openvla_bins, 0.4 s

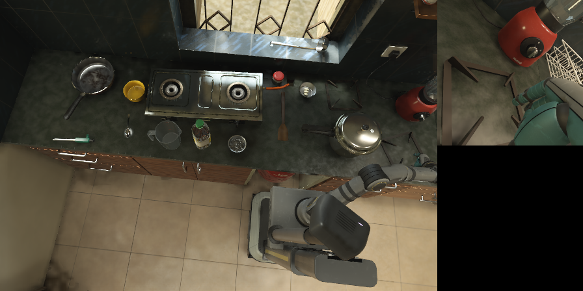R 943 85 1332, -1 30 95, 49 -83 27, 60, tips 12 -10 103, 13 89 104, 5 37 62. Base. Camera 1402, 1 -30 -95

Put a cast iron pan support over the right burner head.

131 134 174 128 128 128 190 128 128 128 128 128 128 128 128 128 128 128 128
